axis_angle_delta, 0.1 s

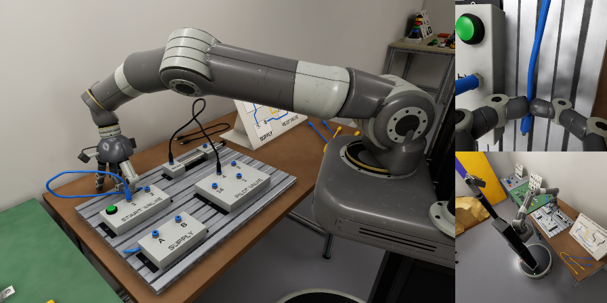R 700 75 39, -24 18 -95, 91 -31 -29, 0, tips 0 -14 159, 30 121 161, 0 8 161, -30 122 159. Base. Camera 137 617 590, 34 -80 -50, -92 -39 -1

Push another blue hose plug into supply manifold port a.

position: 0.0 0.0 0.4; rotation: 0.52 0.84 -0.15 0.6; thumb: 0.0 1.6 -1.1; index: 0.0 -0.7 0.6; middle: 0.0 -2.4 -1.7; ring: 0.0 -0.8 0.7
